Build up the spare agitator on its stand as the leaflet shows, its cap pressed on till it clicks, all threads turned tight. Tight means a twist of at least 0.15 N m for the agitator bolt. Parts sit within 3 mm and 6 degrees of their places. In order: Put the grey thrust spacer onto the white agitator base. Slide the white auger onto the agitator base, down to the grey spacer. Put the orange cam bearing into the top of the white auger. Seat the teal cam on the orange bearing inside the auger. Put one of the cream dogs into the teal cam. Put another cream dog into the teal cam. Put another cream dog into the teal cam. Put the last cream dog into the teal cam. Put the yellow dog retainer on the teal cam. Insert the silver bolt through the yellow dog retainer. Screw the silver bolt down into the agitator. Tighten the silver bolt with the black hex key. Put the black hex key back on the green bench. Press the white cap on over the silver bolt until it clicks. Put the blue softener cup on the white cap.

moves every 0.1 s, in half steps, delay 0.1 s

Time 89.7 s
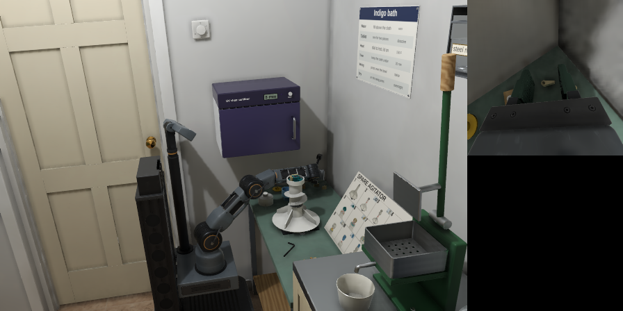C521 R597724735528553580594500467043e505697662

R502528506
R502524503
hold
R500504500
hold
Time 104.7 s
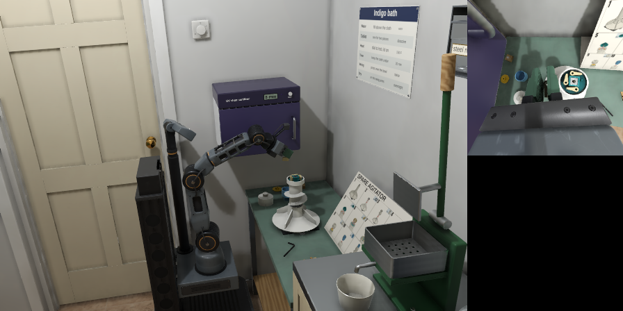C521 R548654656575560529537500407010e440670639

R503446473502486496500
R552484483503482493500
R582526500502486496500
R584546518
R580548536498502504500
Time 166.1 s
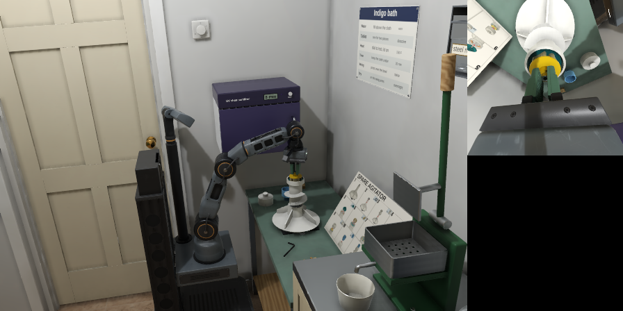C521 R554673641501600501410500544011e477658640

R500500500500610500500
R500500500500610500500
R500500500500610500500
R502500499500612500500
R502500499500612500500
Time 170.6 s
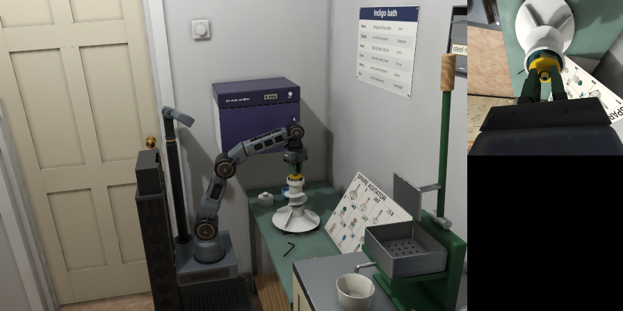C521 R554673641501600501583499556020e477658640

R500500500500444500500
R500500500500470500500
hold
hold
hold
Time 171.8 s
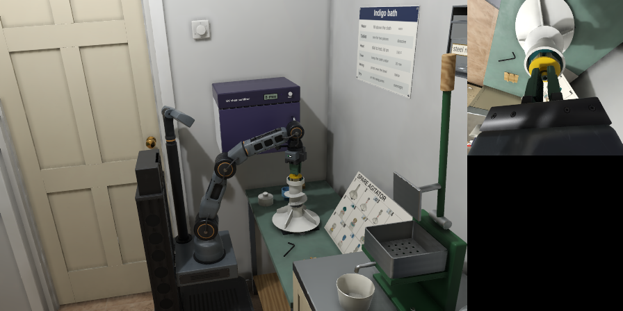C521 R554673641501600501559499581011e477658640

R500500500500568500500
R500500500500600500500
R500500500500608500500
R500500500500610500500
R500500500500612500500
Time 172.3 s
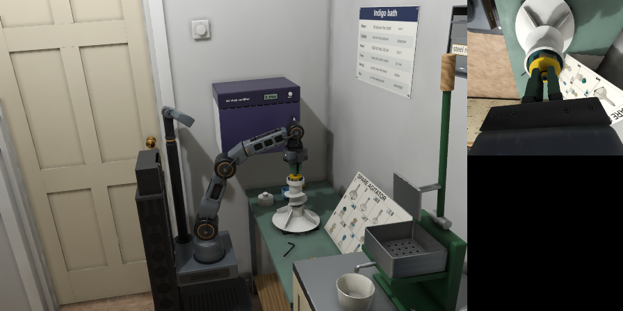C521 R554673641501600501595499532011e477658640

R500500500500612500500
R500500500500610500500
R500500500500598500500
R500500500500578500500
R500500500500550500500
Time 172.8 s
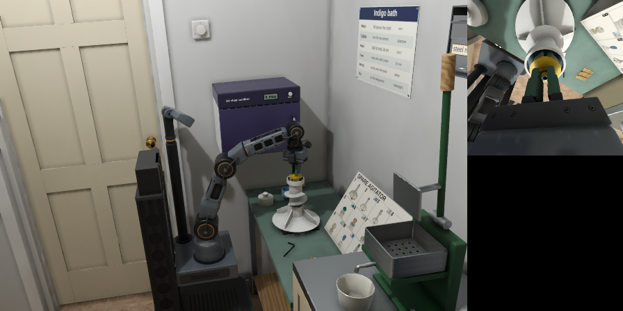C521 R554673641500600501580500440011e477658640

R500500500500524500500
hold
hold
R500500500500500500510
R500500500500500500509
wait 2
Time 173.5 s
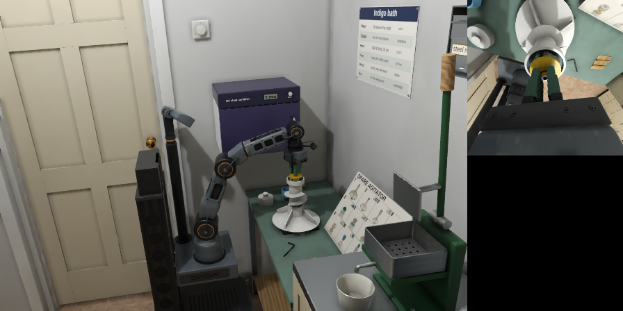C521 R554673641500600501564500423011e477658640

hold
hold
hold
hold
R500482500500500500524
R495468496
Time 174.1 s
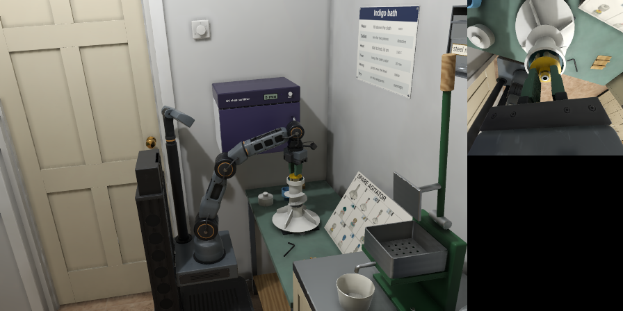C521 R554673641500600501564500423020e477658640

R475472479503498498500
R454488457505496494500
R439512443506494491500
R437538437507494493500
R445558434506492495500
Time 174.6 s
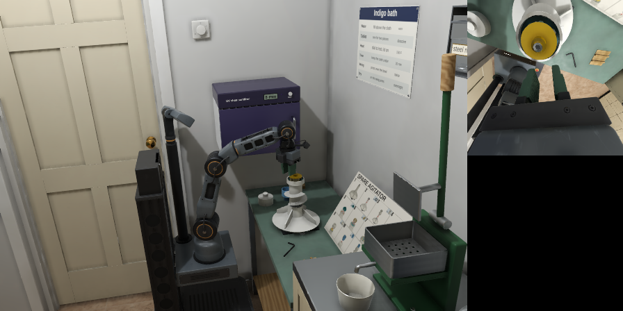C521 R544671632505600504566500425030e467655638

R457568430503492498500
R472578431500492500500
R485582432497490502500
R496586434495490504500
R502586434495490504500
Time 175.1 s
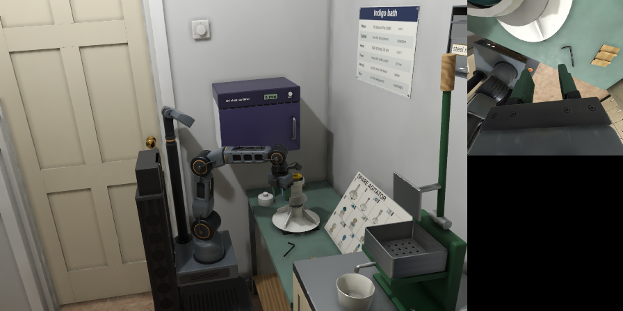C521 R535690614506600506572500430044e454653638

R506588436497490502500
R509588437497490502500
R510588436495490504500
R513586436494490502500
R514584441494492502500
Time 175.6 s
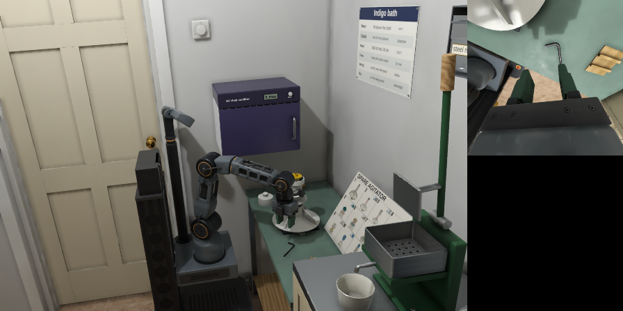C521 R537714597502600503578500437044e461654634

R513580449495492504500
R508564467
R504544485
R501522494497498500500
hold
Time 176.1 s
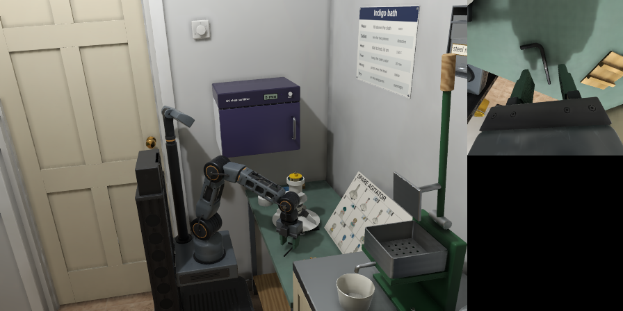C521 R539731588501600501581500441044e469656628

hold
hold
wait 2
R495512494500502500478
R489524485
R491530487
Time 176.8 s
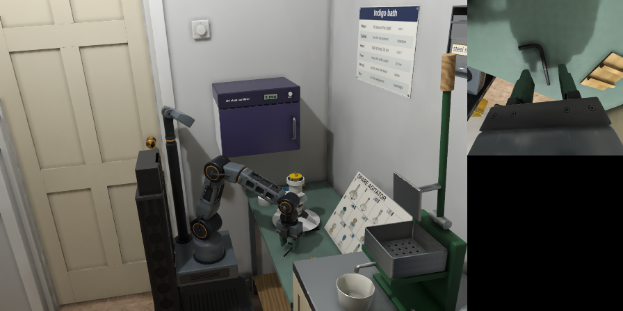C521 R539732587501600500581499441044e469657628

R496524495
R499514498
hold
hold
hold
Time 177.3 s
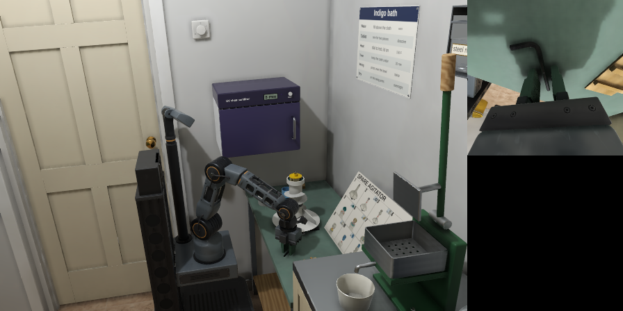C521 R538737585501600500581499441022e470657626

hold
hold
R500500500500500500478
hold
hold
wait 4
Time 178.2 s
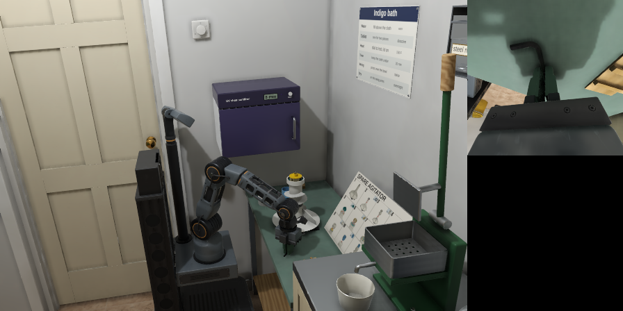C521 R538737585501600500581499441006e470657626

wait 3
R501480502
R502458503503498498500
R511438515510490493500
R520432525515484487500
R527440534520478483500
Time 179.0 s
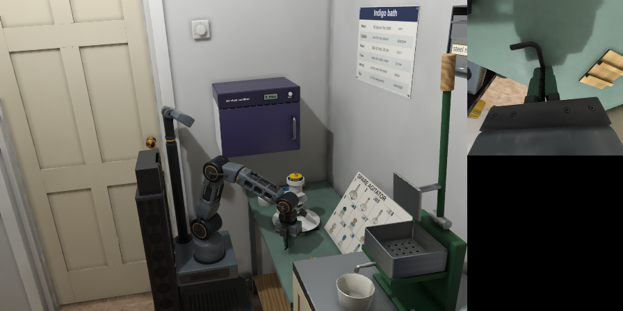C521 R539727587504600504583499445006e468656628

R529452536522476479500
R527458534521476478500
R525458534520476476500
R526456533520476476500
R525456531518476474500
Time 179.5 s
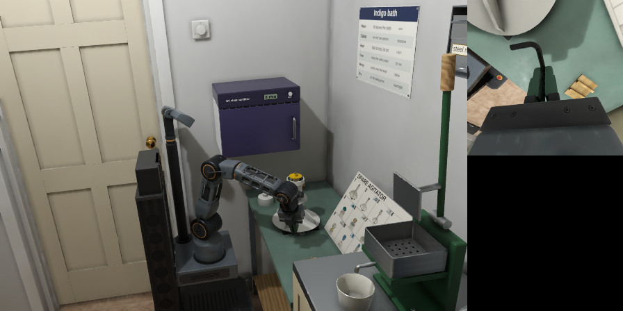C521 R547714596520595525592490463006e466656629

R524456530516476474500
R521456529516476474500
R520456528516476474500
R520456525514478472500
R518456524512478472500
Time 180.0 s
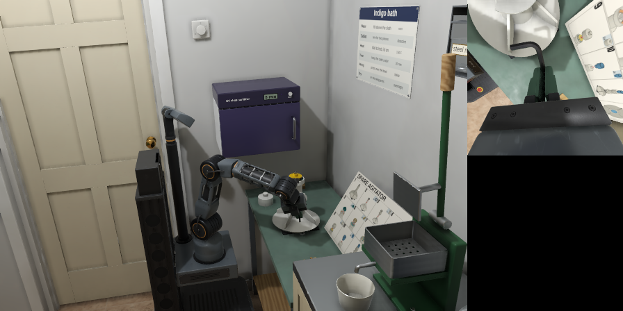C521 R553702604534583544594471481006e465655629

R518454524511478470500
R518452524511478470500
R516454523511478470500
R515454524509478469500
R514454522509480469500
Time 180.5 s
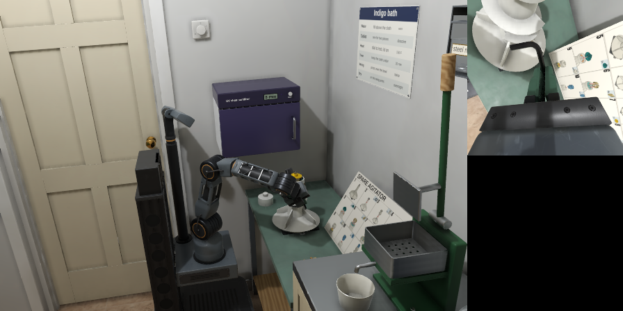C521 R557690610545568559585448495006e465655628

R512454523509480469500
R511454522509480469500
R511454522508482467500
R511456522508482467500
R510458525508482467500
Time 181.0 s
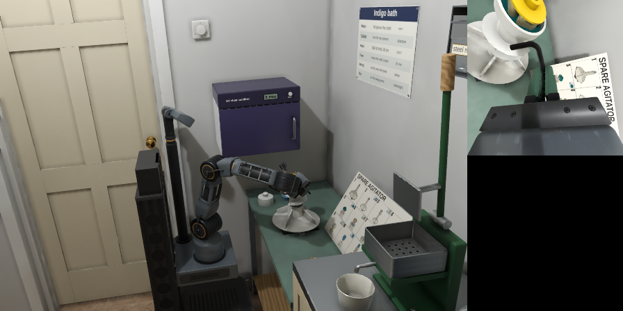C521 R560678616551548571566425504006e466655628

R510460525508482467500
R510460527507482465500
R510462527507484465500
R509464530508484467500
R509466533510484466500
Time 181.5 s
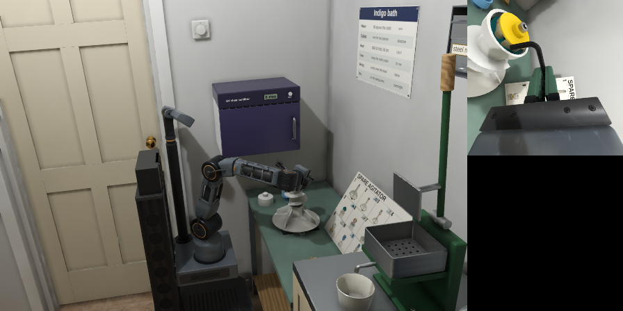C521 R563667623550528582539408507006e467656628

R513470538510484466500
R511474539510484466500
R511478539511486467500
R510484535511488470500
R507498527508492477500
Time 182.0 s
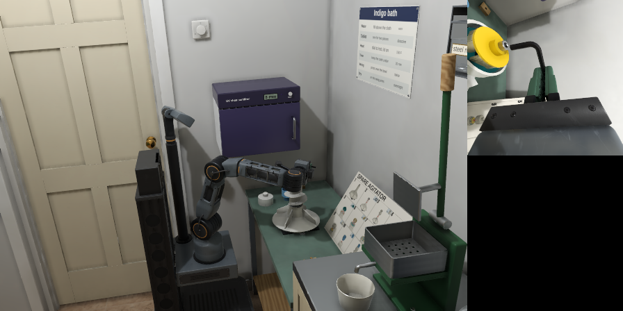C521 R566660633544505590509400502006e470657628

R505510516504494485500
R501508509503498493500
hold
hold
hold
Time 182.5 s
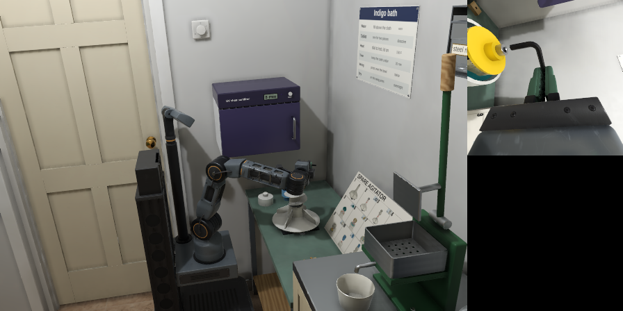C521 R567661636541499591499400499006e471657628

R499506498
R500514497500498500500
R500514497
R502510499
R500506500
hold
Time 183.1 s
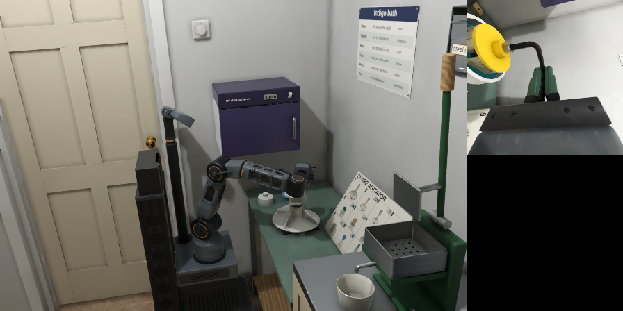C521 R567663636540498592499400499006e472657628

hold
hold
R500502500
R499502498499502498500
R498502494500510500500
R497500490500518500500
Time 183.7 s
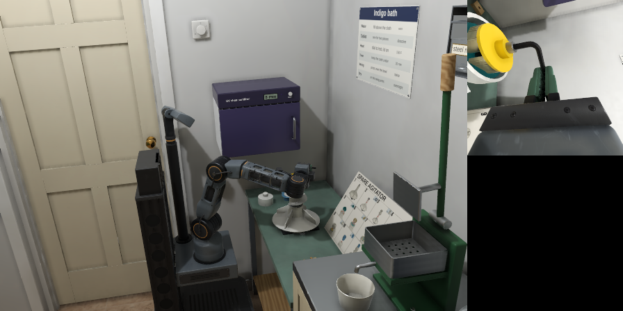C521 R566664636541499591499400499006e472657628

R496500488498522501500
R495500489498524501500
R495500489500524500500
R495500489500524500500
R495500489500524500500
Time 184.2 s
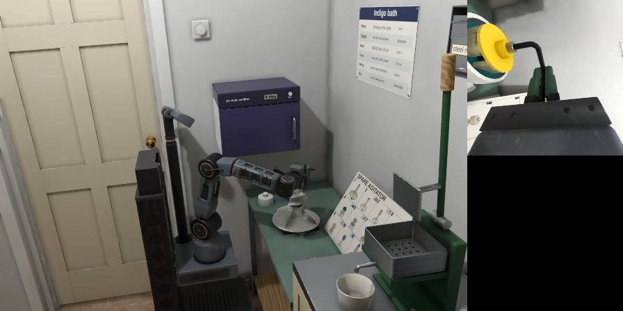C521 R565664633559499581499400499006e463654632

R495500489500522500500
R497500492500514500500
hold
hold
R495500494500512500500
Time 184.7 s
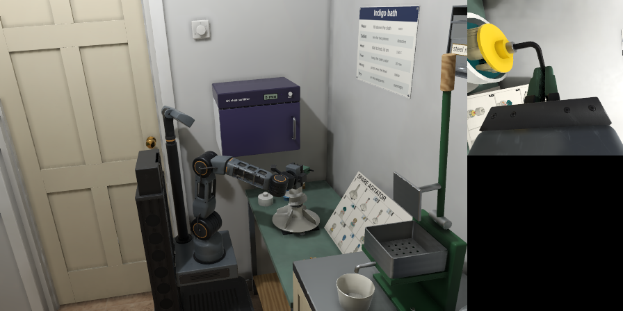C521 R564665632569499573500400499006e457653635

R493500490500524500500
R490500490498530501500
R490500490498526501500
R494500492500518500500
hold
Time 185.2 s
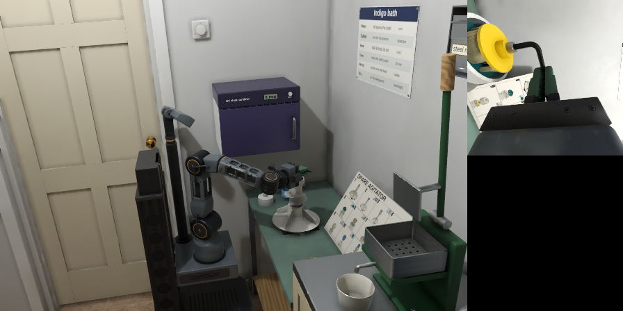C521 R562665630582500557500400500006e448653640

hold
R496500495500512500500
R491500491500524500500
R489500491500530500500
R489500491500528500500
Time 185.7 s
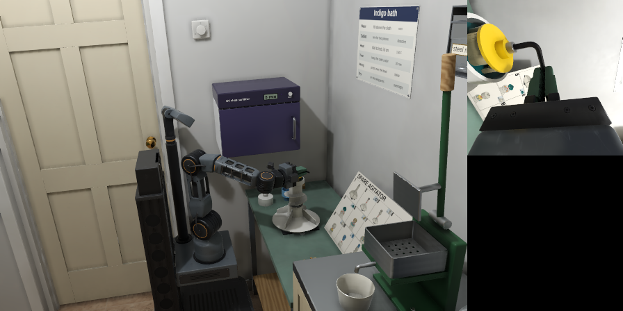C521 R561665629588500547500400500006e444653642

hold
R498500497498506501500
hold
hold
R494500495500514500500
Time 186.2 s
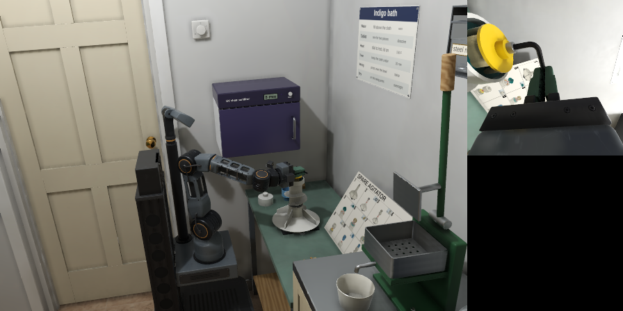C521 R559665628592500538500400500006e438654645

R490500493500524500500
R485500493500528500500
R485500493500524500500
hold
R495500496498506501500
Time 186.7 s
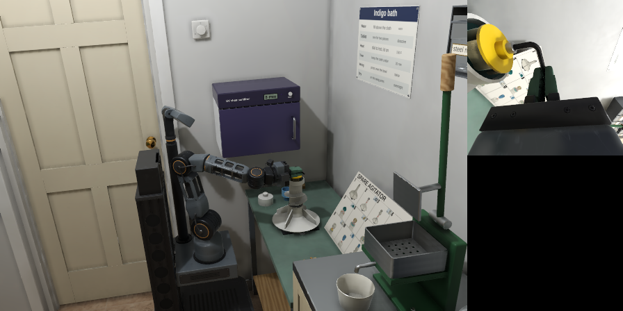C521 R557665627598500521500400500006e431655647

R495500496498502501500
hold
hold
R492500496
R486500495
R482500496
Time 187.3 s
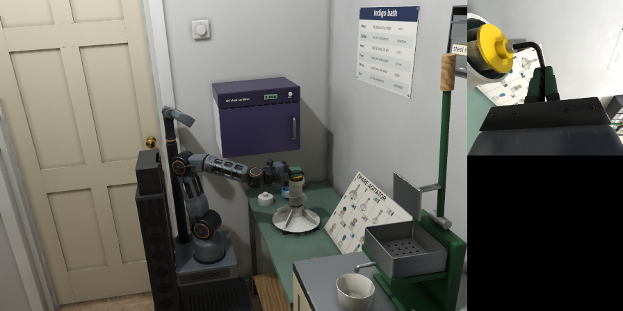C521 R557665627598501519501400500006e430656647

R479498495
hold
hold
R490498500
hold
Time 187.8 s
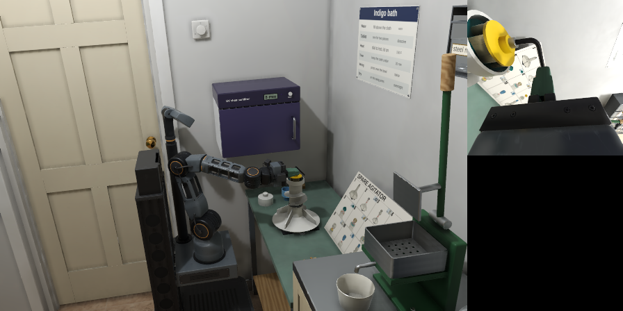C521 R554665626598501519501400500000e427657649

R501500502
hold
R500500500
hold
hold
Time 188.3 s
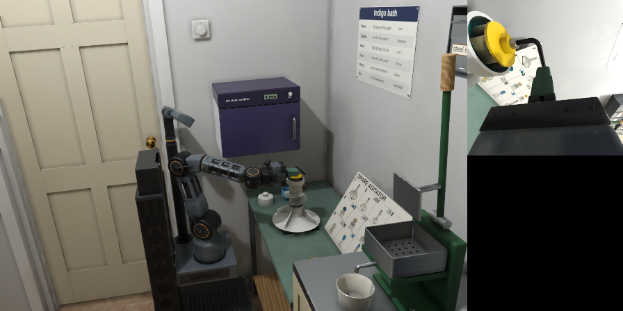C521 R554665627598501519501400500000e427657649

hold
hold
hold
hold
hold
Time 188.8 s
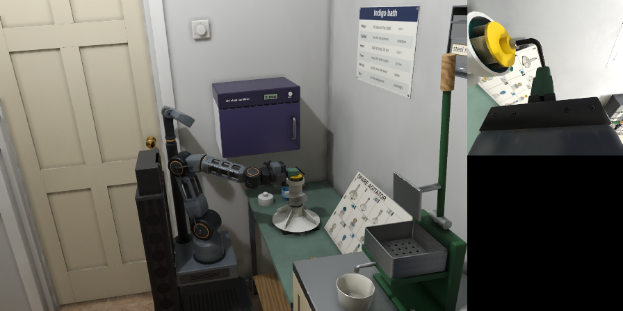C521 R554665627598501520501400500000e427657649

hold
hold
hold
R499500498
hold
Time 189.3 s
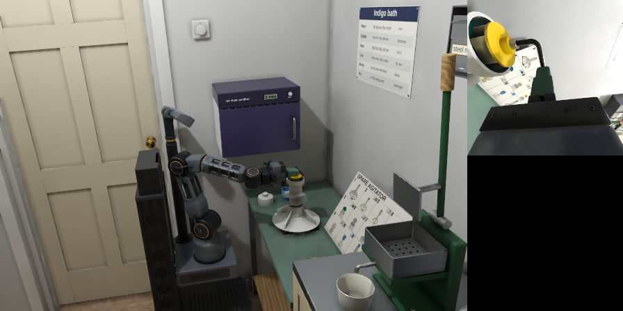C521 R554665627598501520501400500000e427657649

hold
hold
hold
hold
hold
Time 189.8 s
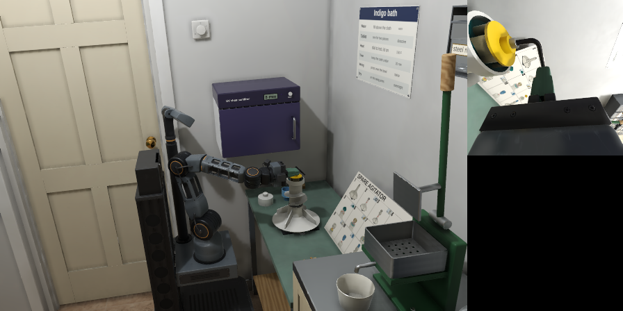C521 R554665626598501520501400500000e427657649

hold
hold
hold
R501500502
hold
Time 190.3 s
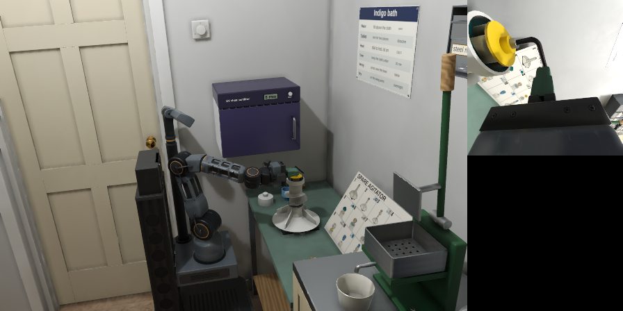C521 R554665626598501520501400500000e427657649

hold
hold
hold
hold
hold
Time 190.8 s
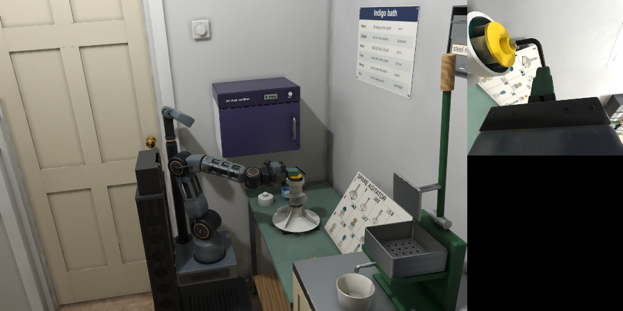C521 R554665627598501520501400500000e427657649

hold
hold
hold
hold
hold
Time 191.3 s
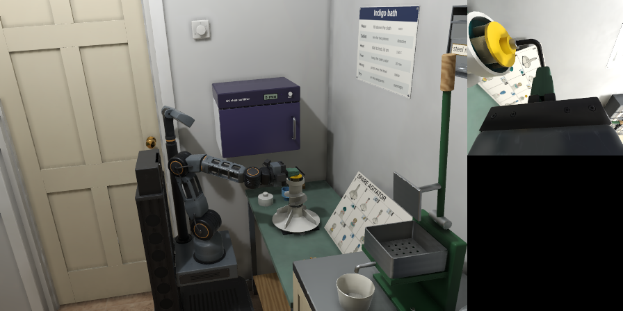C521 R554665627598501520501400500000e427657649

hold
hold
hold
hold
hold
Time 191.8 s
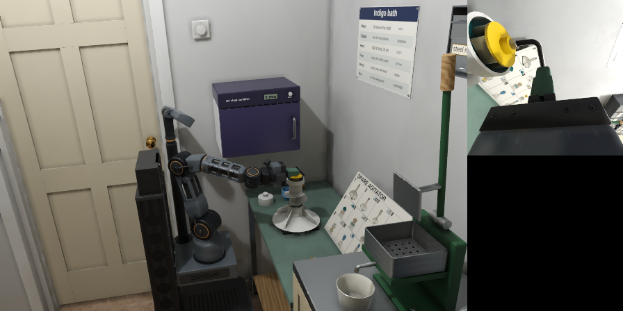C521 R554665627598501520501400500000e427657649

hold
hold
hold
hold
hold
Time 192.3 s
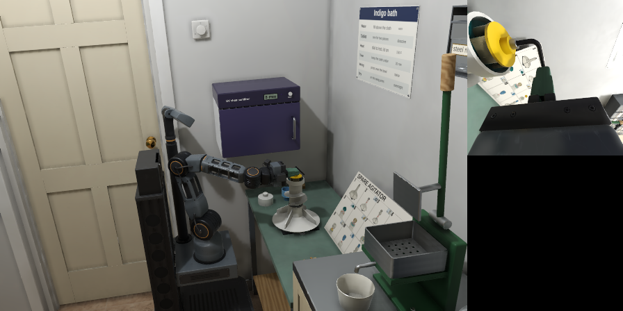C521 R554665627598501520501400500000e427657649

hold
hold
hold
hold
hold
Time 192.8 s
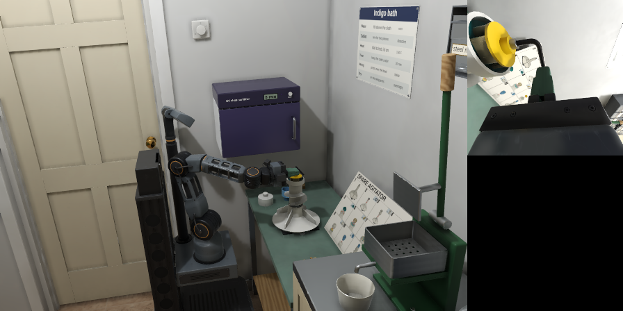C521 R554665627598501520501400500000e427657649

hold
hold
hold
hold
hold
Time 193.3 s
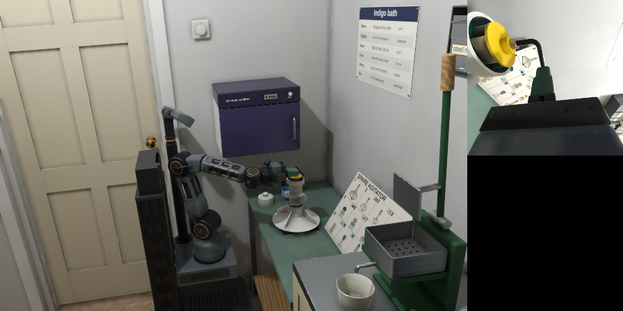C521 R554665627598501520501400500000e427657649

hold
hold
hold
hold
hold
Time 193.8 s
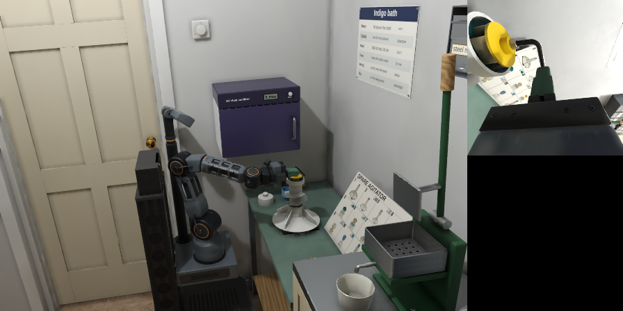C521 R554665627598501520501400500000e427657649

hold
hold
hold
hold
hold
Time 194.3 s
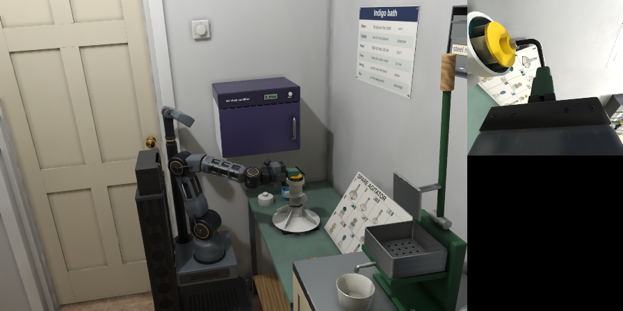C521 R554665627598501520501400500000e427657649

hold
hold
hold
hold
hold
